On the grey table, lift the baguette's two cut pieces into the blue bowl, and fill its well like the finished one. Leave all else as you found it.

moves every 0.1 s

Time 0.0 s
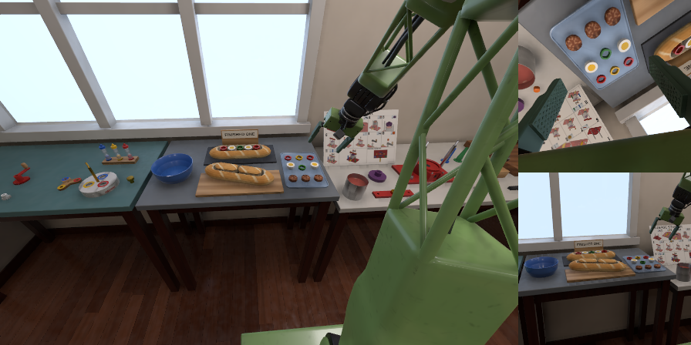C538 R559598417477590536406470515104e553471305

hold
R500498500
R500492500e500492500
R500487500e500486501
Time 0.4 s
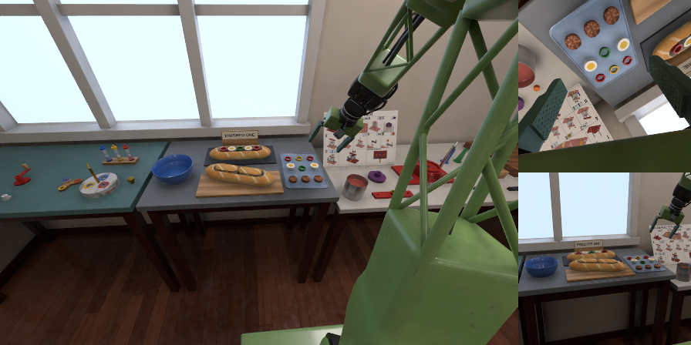C538 R559598417477590536406470515104e553472305

R500488500e500486501
hold
hold
hold
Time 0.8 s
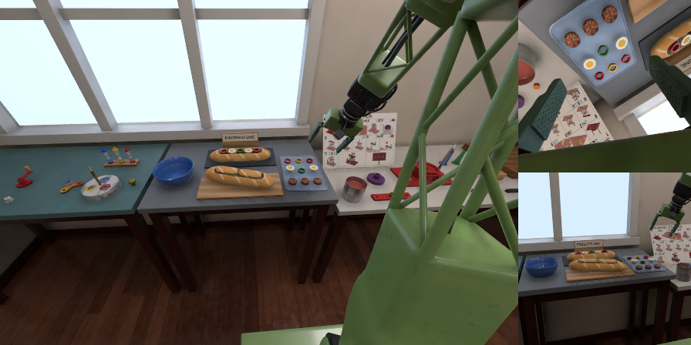C538 R559598417477590536406470515104e553471305

hold
B500499501
B500494507
B500483518
B499470531
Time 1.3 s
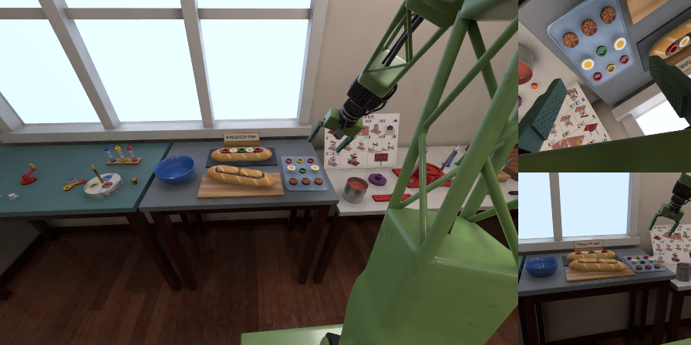C538 R559598418477590536406470515104e553471305

B498459542
B498451551
B495446558
B491443562
